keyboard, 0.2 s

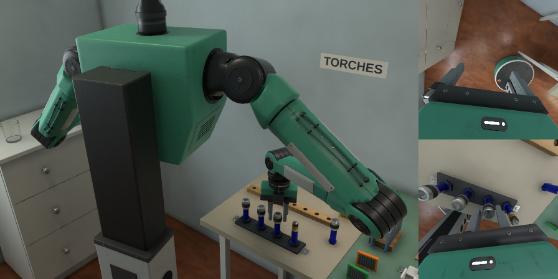R 193 791 1033, 0 100 0, 98 0 -20, 35. L -391 668 1564, 0 100 0, 89 0 -45, 110. Base. Camera 1661, -2 44 90, 100 4 0

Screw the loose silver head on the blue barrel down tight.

R> q25
